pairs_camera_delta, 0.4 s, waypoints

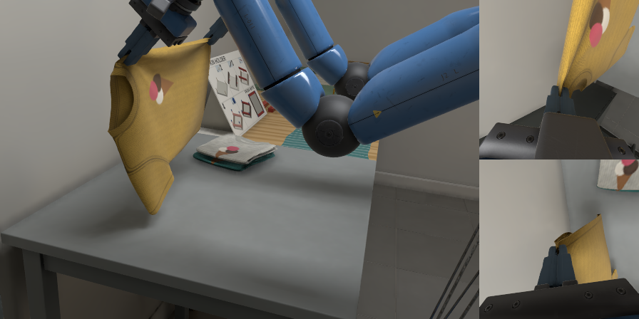R -71 -301 1136, -68 59 43, 67 74 3, 4. L -189 -179 789, -67 59 44, 67 74 3, 4. Base. Camera 480, 6 -94 -34

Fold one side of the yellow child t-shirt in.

R: position x=+1 y=+3 z=+1 grip=-2 | L: position x=+1 y=+2 z=+0 grip=-1 | base forward=+0 left=+0 turn_left=+0.0
